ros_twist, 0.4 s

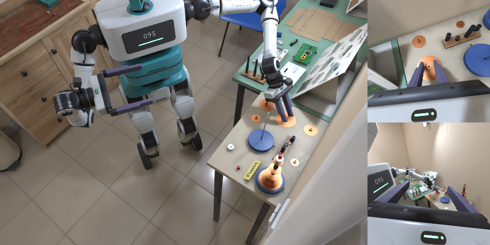R 368 -91 396, 3 100 -7, 97 -5 -24, 128. L 479 485 24, 53 19 -83, 34 -94 0, 32. Base. Camera 1034 -142 1074, -56 14 -82, 36 93 -8

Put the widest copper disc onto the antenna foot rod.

right_twist: {linear: {x: 0.000, y: 0.000, z: 0.000}, angular: {x: 0.00, y: 0.00, z: 0.00}}
right_gripper: {position: 0.128}
left_twist: {linear: {x: 0.001, y: -0.001, z: -0.004}, angular: {x: 0.00, y: 0.00, z: 0.00}}
left_gripper: {position: 0.000}
cmd_vel: {linear: {x: 0.000, y: 0.000}, angular: {z: 0.000}}
